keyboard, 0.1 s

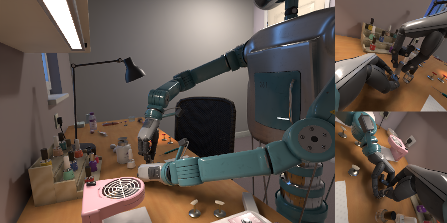R -76 272 658, 0 100 1, -49 1 -87, 0, tips 16 36 124, 16 59 125, 7 44 69. L -77 320 654, -8 46 88, 100 0 10, 12, tips 16 -28 124, 15 -66 125, 7 -45 63. Camera 339, -1 17 99, 100 5 0

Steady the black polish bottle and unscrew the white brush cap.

R> q8 x1 middle 0 0 -1 L> x12
